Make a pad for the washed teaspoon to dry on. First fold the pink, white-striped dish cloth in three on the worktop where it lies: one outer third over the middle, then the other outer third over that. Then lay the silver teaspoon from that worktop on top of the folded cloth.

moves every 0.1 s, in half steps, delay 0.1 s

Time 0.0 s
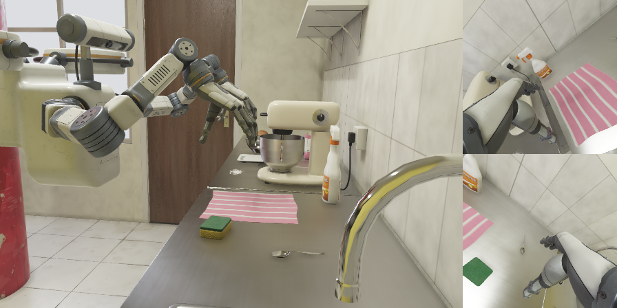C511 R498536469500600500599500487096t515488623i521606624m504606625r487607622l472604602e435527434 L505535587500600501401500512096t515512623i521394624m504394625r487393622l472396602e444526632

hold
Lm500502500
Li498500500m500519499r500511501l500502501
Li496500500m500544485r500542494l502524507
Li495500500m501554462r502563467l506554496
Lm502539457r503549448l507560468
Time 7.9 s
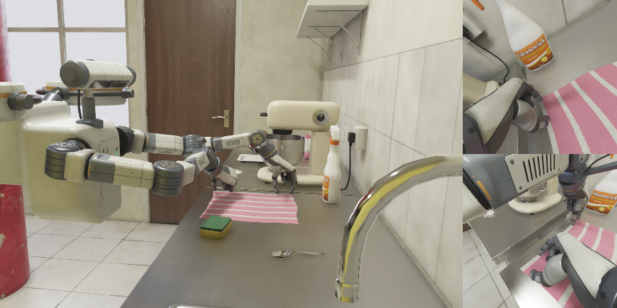C511 R492602592481582554594500534022t515521624i515572626m506544574r490540567l478539560e458566492 L551602591499599488400499502022t515479624i516428625m506456574r490460566l479461560e462566609

R500516500 L497518500i499500500
R501508501 L499518501500500503500
hold
Rt499499500
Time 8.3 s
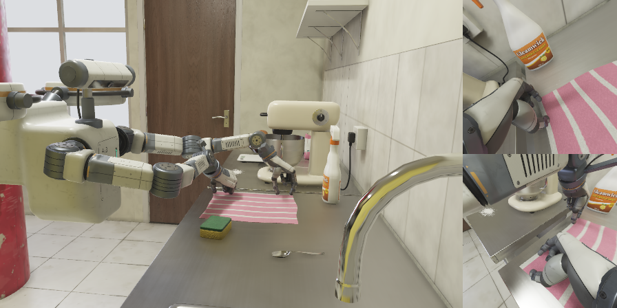C511 R492604592481581555594500534022t516521624i515572626m506544574r490540567l478539560e458567492 L551602591499599487400499502022t515479624i515428625m506456574r490460566l479461560e462566609

Rt498499500 Li500499501
Lt501501501
Ri499501499 L499516501
hold
Rt497500500 Li499499500
Rt498499500i500501500
Rt499504500i501497500r500500499l501500499
Rt499509499i501492499m500500497r500500497l501500497 Lt501499500i500502500
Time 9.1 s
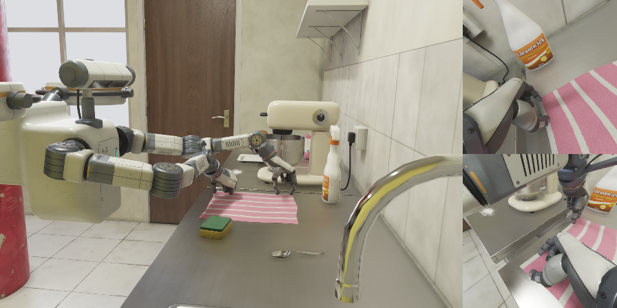C511 R492604592480581555594500534022t516521624i515573625m506544574r490540566l479539560e458567492 L551602591499599487400499502021t515478625i515428626m506456574r490460566l479461560e462566609

Rt500513497i501488498 Lt501495499i501505499m500500499l500500499
R506508502t500513497i501489498m500500497r500500497l501500497 L496516502t501489498i501511498m500500497r500500498l500500497
Rt499509498i501492499m500500497r500500497l501500497 L494516500t502479495i503519495r500500497l501500497
R506504502t499506499m500500497r500500497 L494516500t503471490i504526490m500500497r500500497
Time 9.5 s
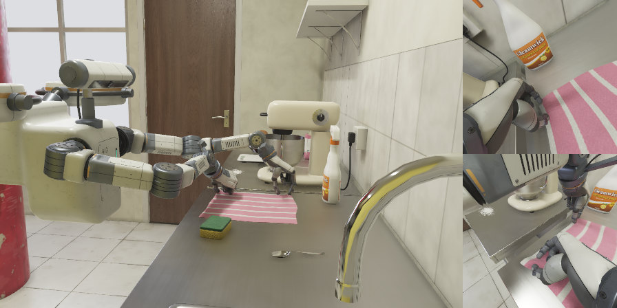C511 R493604592481582555594500534002t517535622i517560623m506544570r490540562l479539556e458568492 L550603591499599487400499502005t516468623i517440623m506456572r490460564l479461558e461566610

Ri500496499m500500497r500500497l500500498 L496514502t502475490i503523490m500500497r500500497l501499497
R506502502t499504499i500496499m500500497r500500497l500500498 L496510502i502517493m500500497r500500497
Rt499504499i500496499m500500497l500500498 L494508500t501483493m500500497r500500497l500500498
R507502501t499504500m500500497r500501497l500501498 Lt500482492i499518491m500500497r500499497l500500498
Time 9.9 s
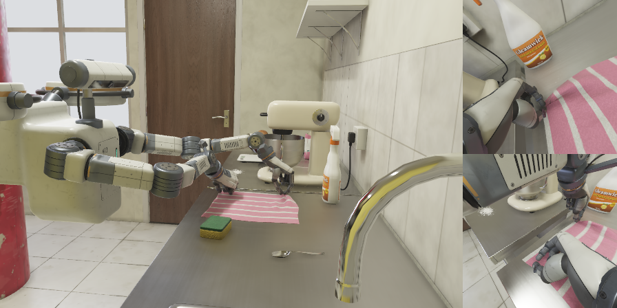C511 R493604592481582554594500534000t517539621i517555622m506544566r491540559l479539553e458567493 L550603590499599487400499502000t517459620i519446622m506456568r490460560l479460555e461567611

R506502502i500498500m500501498 L495510503t502480491i502520490m500500497l500499498
R506502502t499503500i500498500m500501498l500501499 L495510503t503479491i503521490m500500497r500499498l500499498
Rt499503500i500497500r499501499l500501499 L495510503i504522490m500500497r500499498l500499498
R506502502t499504499m500501499 L493512502m500499498
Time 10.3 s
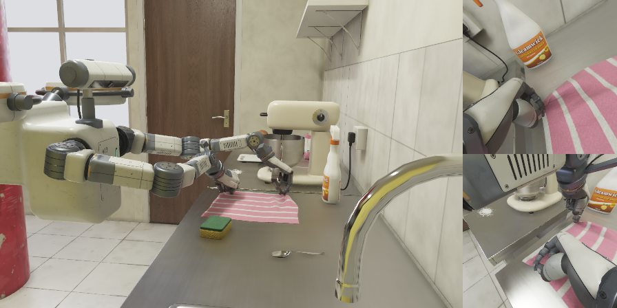C511 R494604593481582555594500534000t517541622i517554622m506544563r490541557l479541552e458567494 L549603590499599487400499502000t515458621i517446623m506456564r490459557l478459552e460567612

Rt499504499i501496499r499502499l500501499 Lt504478490i505523488r499499499l500499499
Rt499505499 Lt503477490i504523488m500499499r499499499
Ri501496499 Lr500499499
Ri500495499 L497512503t504477489i505524488
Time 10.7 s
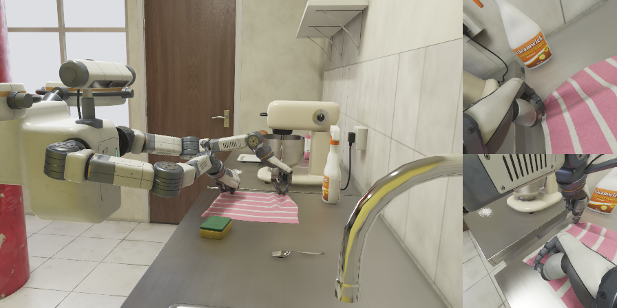C511 R495604593481582554594500534000t517542622i517553623m506545562r490543556l478542551e458567494 L548603590499599487400500502000t515458622i517445624m507455563r490458556l478458551e460568613

Rt499505498 Lt504477489i505525487
R501494496t499506498i501494498 L497502497
R501482490i501494498 L495488493t504476488i505526487
R501472487 L497476489
R499472489e505476488 L496468486t504475488
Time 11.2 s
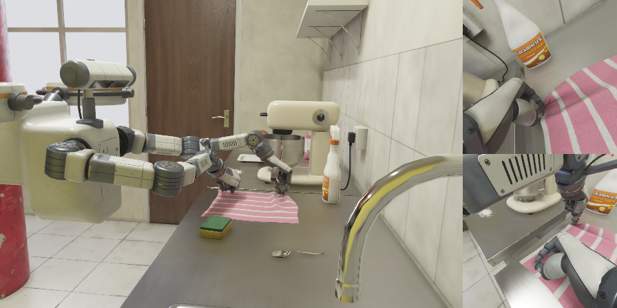C511 R495601591481582554594500534000t516542622i517553624m506545562r490543556l478542551e458565492 L548600589498599488400498502000t514456621i517449623m507455563r490457556l478458551e460566612

R500482494t499498502i500501502m500498512r500498510l501497509e504478493 L498478490i505524487
Re501490496
Rt499500501i500499501 Lt502502503i499499502m500501512r500502510l501503509
Rt499502500i500497500
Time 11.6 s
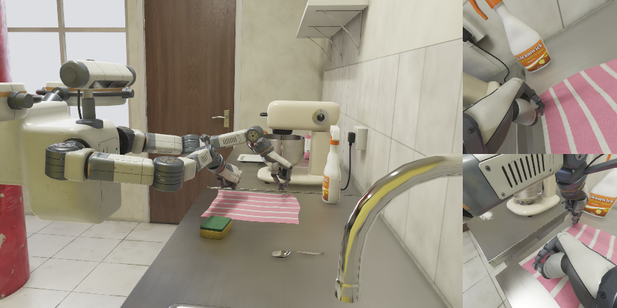C511 R495599590481582554594500534000t516540624i517554626m506543574r490541565l479539559e459563491 L547597588498599488400498502000t513457622i517447625m507456566r490459558l478459553e460565612

Rt500504499i501494498m500501500l500501500 Lt502500502i500502501
Rt501510497i502489496m500500497r500500497l500501498 Lt502492497i502510496m500500501r500500501l500500501
Rt501512496i502488495l501500497 Lt503480492i504521491m500500497r500500497l500500497
R500498503t501508497i501492497l501500498 L501498501t503484494i503516493r500500498l501500498
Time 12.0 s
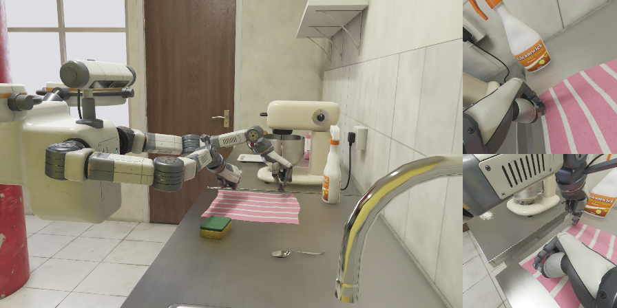C511 R495599590481582554594500534000t515542624i517552625m506543572r490541564l479539558e459563491 L547597588498599488400498502000t514457624i517448625m507456573r490460564l479461559e460565612

R502494507494502500500t500499499i500501499r500500501l501500500 L503490508494498500500t502496498i501504498m500500499
R502490513489502498500t500486500i499514501m500500502r500500502l500500502 L506480514490496499500t502514500i499487500m500500502r500500502l500500501
R502490515487502497500t500479501i499520501m500500503 L508478518489496501500t501521501i498479501m500500503l500500502
R504490514489502498500t500482501i499518501r500500502l500500502 L508478515489496501500t500521501i498481501r500500502
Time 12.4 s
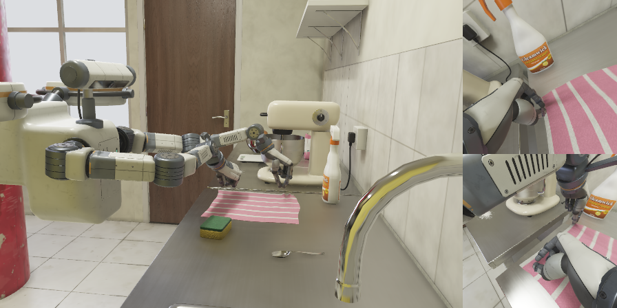C511 R495597592482585549595501532009t515530624i516564626m506543573r490541565l479539559e459559496 L548594590498598482400498500007t515468624i517437626m507456573r490460565l479461559e461564612

R504490514490502499500t500491500i499509500 L509480514490496499500t500512500
R502490513490502499500 L508482512491498498500
R500494508 Lt500501500
hold
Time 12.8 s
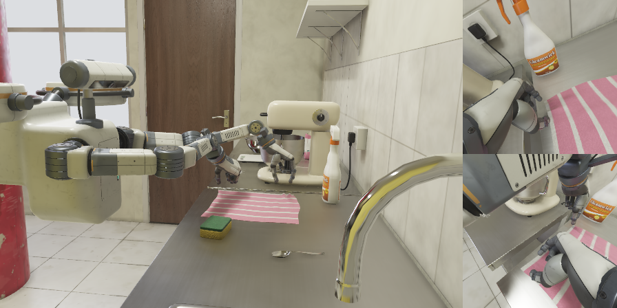C511 R496595595483588544595503531022t515521624i515573626m506543574r490541566l479539560e458556501 L550590592499597476400499499023t515480624i515427626m507456574r490460566l479461560e461562611

L500500500t500499500i500501499
hold
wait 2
R503514500
R506528500
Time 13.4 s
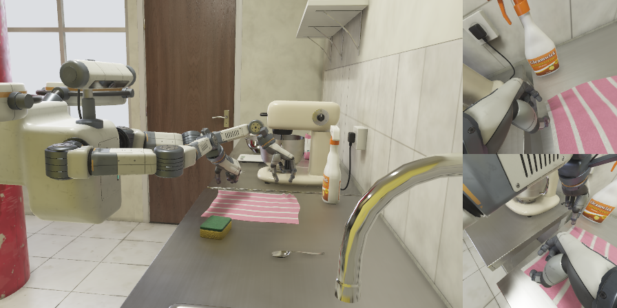C511 R496596595483588544595502531022t515521624i515573626m506543574r490541566l479539560e458557501 L550590592500597476400499498022t515479624i516428625m507456574r490460566l479461560e461562611

R503532500 L500500500499500501500
R501528501
R500526500
R500524500
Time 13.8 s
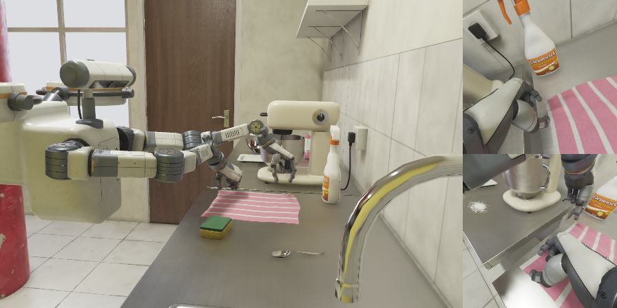C511 R497603595483588544595502531022t515521624i515573626m506543574r490541566l479539560e458560501 L550590592499597475400498499022t515479624i516428625m507456574r490460566l479461560e461562611

R500514500
hold
hold
R500508500t500501500i500499500
R501508501500500500500t500506499i500494499m500500499r500500499l500500499
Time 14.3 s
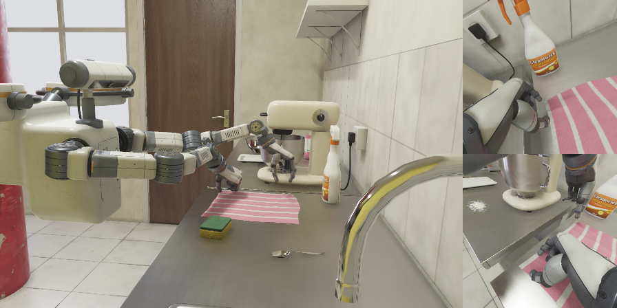C511 R497603595484588545595501531021t515521624i516571626m506543574r490541566l479539560e458561501 L550590592499597475400499499022t515479624i516428625m507456574r490460566l479461560e461562611

R503508503t500511498i500489498m500500497r500500497l500500497
R501508501499500501500t501513497i501487497l501500497
R503506500t500510498i501491498m500500497r500500497
R501506501t500501500i500496499m500500497r500500497l501501498
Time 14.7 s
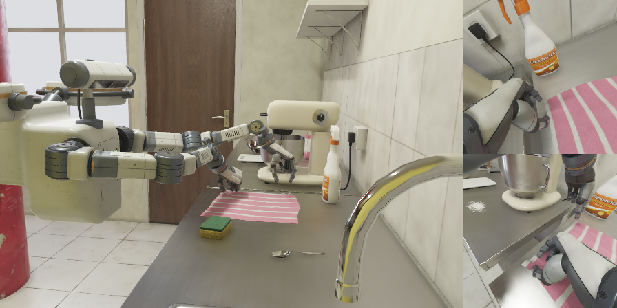C511 R498604595484588545595501531003t516533622i517561623m507543571r490540563l479539557e457561502 L550590592499597475400498498022t515479624i516428625m507456574r490460566l479461560e461562611

R503504503t499499501i499499500m500500497l500500498
R503504503t500501500i500499500m500500497r500500497l500500498
R504504501t499503500i500497500m500500497l500501498
R504504501t500506499i501495499r500501498l500501498
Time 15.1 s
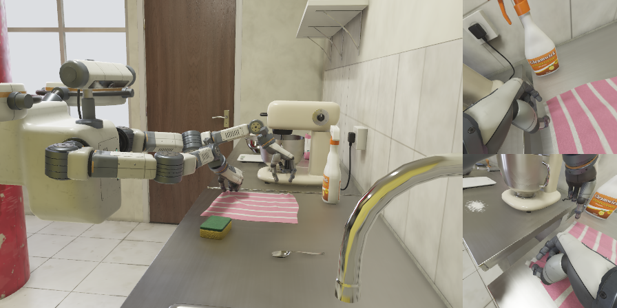C511 R499604595484588545595502531002t517533622i516558623m507543567r490540560l479540554e457561502 L550590592499597475400499498022t515479624i516428625m507456574r490460566l479461560e461562611

R504504501t500507499i501495499m500501498r500501498l500501498
R503504503t499507499i500495499m500501498r500501498l500501498
R503502503i500496499m500501498r500501498
Rt499504499i500496499m500501498l500501499
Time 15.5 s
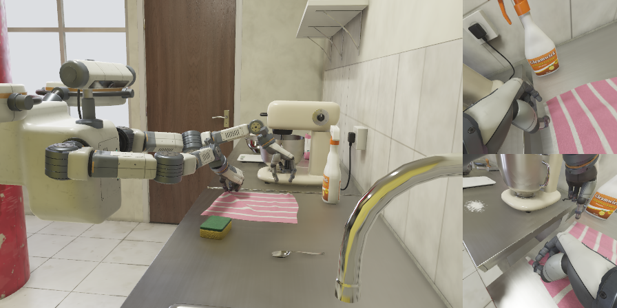C511 R499604596484588545595502531000t517539622i517554623m507544564r490542557l478541552e457561503 L550590592499597475400499498022t515479624i516428625m507456574r490460566l479461560e461562611

Rt499505499i501495499r500501499
hold
Rt499506499
Rt499507498i501494498
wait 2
